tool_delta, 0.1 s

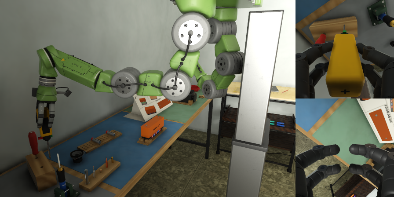R 208 384 1383, -12 94 32, -32 -34 88, 14, tips 18 -15 131, 18 15 131, -18 14 130, -18 -15 130. L -410 339 774, -18 98 -12, 50 -1 -86, 35, tips 18 25 146, 18 -26 146, -18 -25 145, -18 25 145. Base. Camera 599, 0 30 95, 100 2 0

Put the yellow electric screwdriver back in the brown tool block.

R500500500500500500501t500501500i500500500m500500500r500500500 L469502515498500489485t498467485i505550469m505547473r505453471 B500500500
